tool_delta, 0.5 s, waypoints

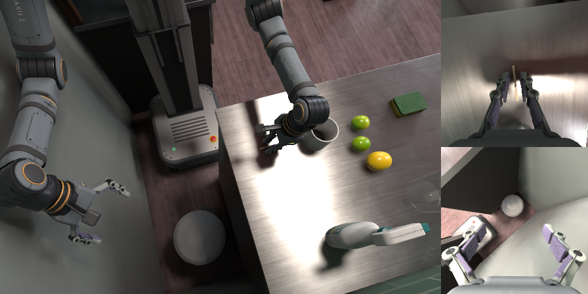R -252 665 41, 39 90 -19, -47 2 -88, 106. L 154 792 265, -25 97 -4, -18 0 98, 21. Camera 1723, 0 95 31, 100 0 0

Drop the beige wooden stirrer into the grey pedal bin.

R500500500500500500500 L500500500500500500479
